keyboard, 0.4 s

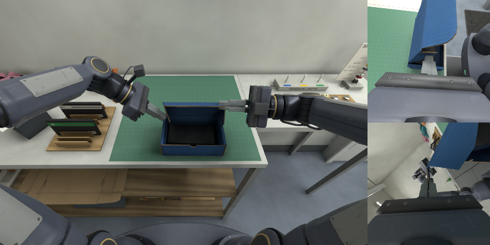R 112 349 371, -98 9 15, -1 84 -55, 2. L -71 414 387, 71 70 1, 1 0 -100, 0. Base. Head 0 49. Camera 1378, 0 75 66, 100 0 0

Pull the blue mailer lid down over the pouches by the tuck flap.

R> f31 s29 i24 x1 L> f15 s13
